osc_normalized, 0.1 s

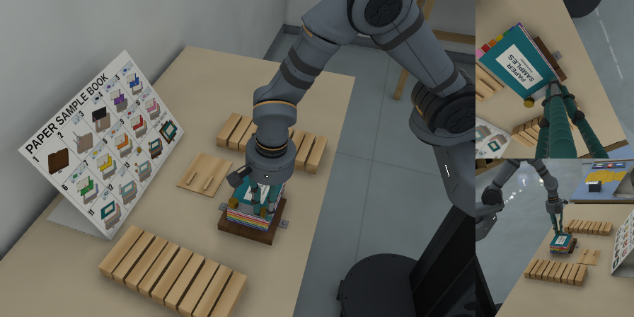R 526 149 93, 1 1 -100, -100 8 -1, 24. Base. Camera 514 709 832, 9 -69 -72, -99 -13 0

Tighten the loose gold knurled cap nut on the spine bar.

[0.000, 0.000, 0.000, 0.000, 0.000, 0.000, 0.75, 0.000, 0.000, 0.000]
